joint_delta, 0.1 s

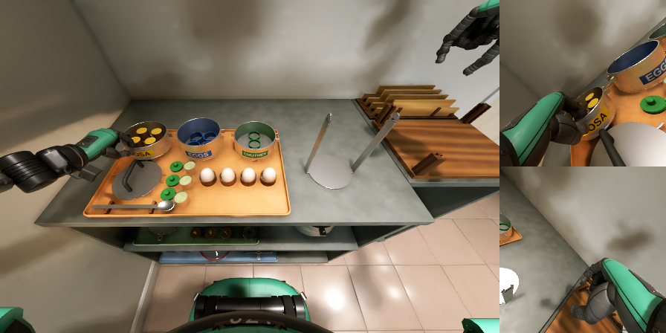R joints 105 73 -66 80 91 -82 -7, 557 -446 1099, 0 0 -100, 97 26 0, 29, tips 15 16 124, 15 77 125, 6 43 74, -10 40 66, -22 39 59. L joints 116 98 -128 117 28 -12 54, 521 373 860, 45 -9 -89, -87 18 -45, 0, tips 15 -42 123, 23 -54 125, 7 -54 125, -10 -41 57, -21 -40 52. Torso joints 203. Base. Head 0 42. Camera 158 0 1243, 62 0 -79, 0 -100 0

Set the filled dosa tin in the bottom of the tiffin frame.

R500501500500501500500500t500500500i500500500m500500500r500500500l501500499 L418519652536687455343500t509453464i493528483m497527481r499499499l500500500 B500500500
